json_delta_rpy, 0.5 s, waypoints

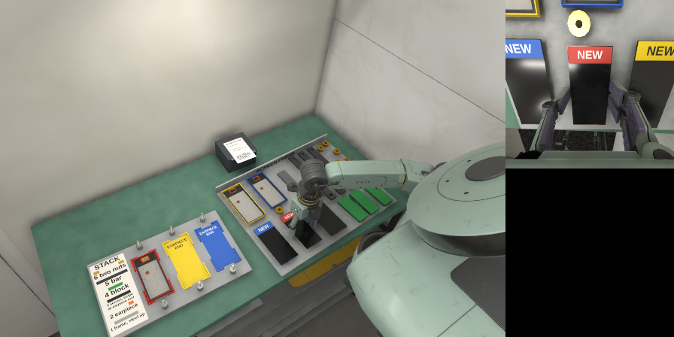R 525 -46 31, 0 0 -100, 5 -100 0, 63. Base. Camera 62 479 1021, 56 -39 -73, -53 -84 4

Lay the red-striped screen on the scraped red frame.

{"arm": {"position": {"x": 7.0, "y": 35.4, "z": 56.0}, "rotation": {"roll": 0.0, "pitch": 0.0, "yaw": -0.5}, "grip": 0.51}, "base": {"forward": 0.0, "left": -0.1, "turn_left": 0.0}}
